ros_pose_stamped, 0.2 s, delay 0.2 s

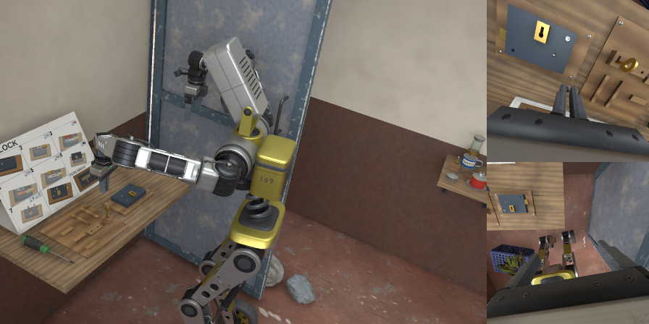R 304 -181 1152, 0 0 -100, 0 -100 0, 110. L 523 112 894, 0 0 -100, 7 100 0, 8. Base. Camera -237 1425 2005, 16 -83 -53, -95 -27 14
right_pose: {position: {x: 0.3041, y: -0.1808, z: 1.1522}, orientation: {x: 1.000, y: -0.001, z: 0.000, w: 0.000}}
right_gripper: {position: 0.1100}
left_pose: {position: {x: 0.5233, y: 0.1116, z: 0.8941}, orientation: {x: 0.034, y: 0.999, z: 0.000, w: 0.002}}
left_gripper: {position: 0.0079}
base: {forward: 0.0000, left: 0.0000, turn_left: 0.000}

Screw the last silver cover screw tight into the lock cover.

right_pose: {position: {x: 0.3039, y: -0.1809, z: 1.1524}, orientation: {x: 1.000, y: -0.001, z: 0.000, w: 0.000}}
left_pose: {position: {x: 0.5011, y: 0.0466, z: 0.8941}, orientation: {x: -0.377, y: 0.926, z: 0.001, w: 0.001}}
left_gripper: {position: 0.0000}
